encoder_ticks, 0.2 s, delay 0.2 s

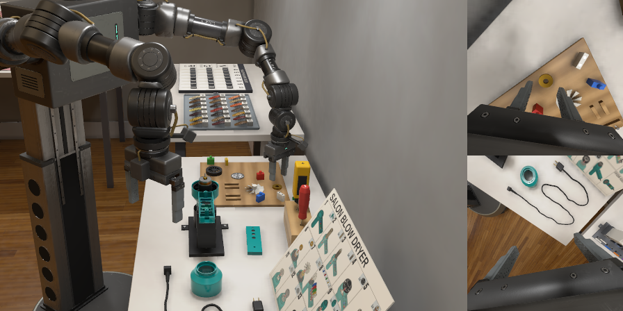R joints 110 20 -137 51 -70 39 -147, 670 -369 349, 0 0 -100, 100 -5 0, 110. L joints 81 39 -122 75 -51 2 -63, 538 399 61, 0 0 -100, -20 -98 0, 49. Torso joints 852. Base. Camera 1304 -1054 900, -50 76 -43, 83 56 2
3300,2276,487,2625,1257,2495,374,110,2965,2497,658,2901,1465,2073,1329,49,852,0,0,2048

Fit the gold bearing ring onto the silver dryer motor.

3300,2274,486,2622,1257,2497,372,110,2944,2473,629,2863,1505,2088,1329,44,852,0,0,2048
